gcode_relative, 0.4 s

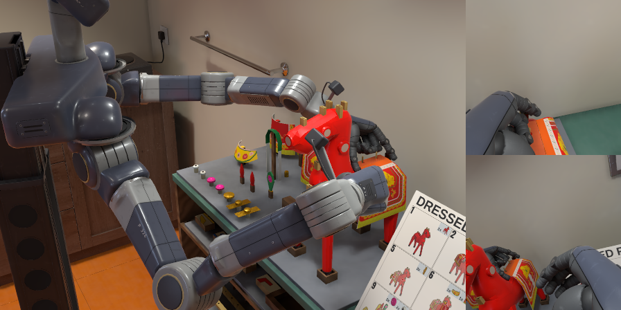R 508 -378 338, 3 86 -51, 99 4 13, 29, tips 15 25 124, 21 69 125, 4 69 125, -12 70 122, -28 72 109. L 677 -148 248, 20 -63 -75, -95 -30 0, 69, tips 18 11 122, 15 -103 125, 6 -44 74, -10 -41 64, -22 -39 58. Base. Camera 134 -1200 832, 18 88 -44, 98 -21 -4

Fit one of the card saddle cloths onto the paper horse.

T1 G91 G1 X-0.3 Y-0.1 Z0.1 A0.0 B0.0 C0.0 S29.3
T2 G91 G1 X0.0 Y0.0 Z0.0 A0.0 B0.0 C0.0 S62.2
T2 M100 (thumb) -0.5 -8.0 2.0
T2 M100 (ring) 0.0 1.0 1.3
T2 M100 (little) -0.2 0.2 1.1
